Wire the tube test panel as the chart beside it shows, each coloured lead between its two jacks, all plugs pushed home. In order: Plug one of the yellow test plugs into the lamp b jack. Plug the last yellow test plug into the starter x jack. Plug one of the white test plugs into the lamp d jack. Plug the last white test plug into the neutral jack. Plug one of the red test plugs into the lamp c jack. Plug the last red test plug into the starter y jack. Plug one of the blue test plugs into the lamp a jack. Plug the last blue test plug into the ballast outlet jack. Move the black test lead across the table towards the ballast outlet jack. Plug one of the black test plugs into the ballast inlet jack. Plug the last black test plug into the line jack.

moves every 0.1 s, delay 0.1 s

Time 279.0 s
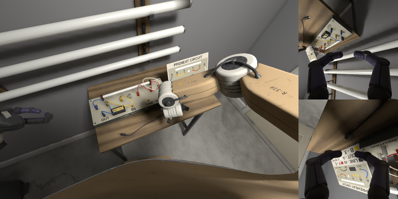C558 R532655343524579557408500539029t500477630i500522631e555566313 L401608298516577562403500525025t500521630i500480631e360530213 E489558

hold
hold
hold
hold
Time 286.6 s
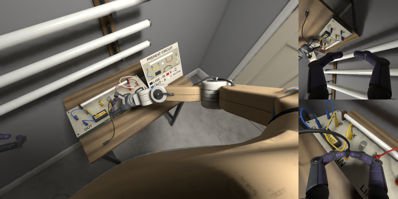C559 R451655333420559513512495599006t500487630i500510631e556589309 L391608280505577564400500508025t500521630i500480631e365530189 E479559

hold
Rt500509495i500486492
Rt500511494i500484490
R501500499t500513492i500480487
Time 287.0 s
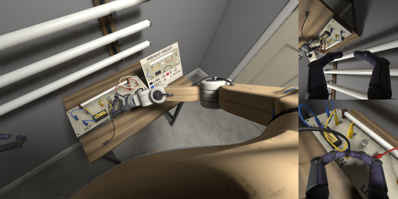C559 R451656333421560513512495599006t500487630i500510631e555589309 L391608280505577564400500508025t500521630i500480631e365530189 E479559

R501503499t500515490i500478485
R502506499501500501500t500516489i500476483
R503508499t500517489i500475482
R502507499
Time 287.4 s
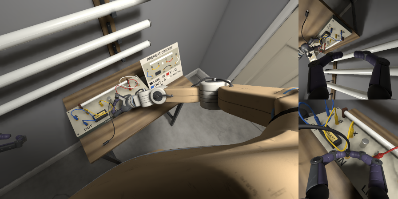C559 R451657333420559513512495599006t500487630i500510631e555589309 L391608280505577564400500508025t500521630i500480631e365530189 E479559

R502507499
R502507499
hold
hold
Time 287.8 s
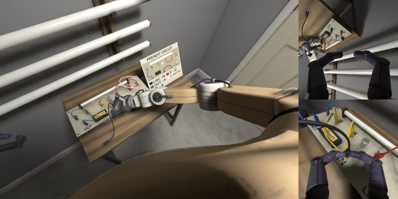C559 R451658333420558513512494599006t500487630i500510631e554590308 L390608280505577564400500508025t500521630i500480631e365530189 E479559

hold
hold
hold
R503504499
R502505499
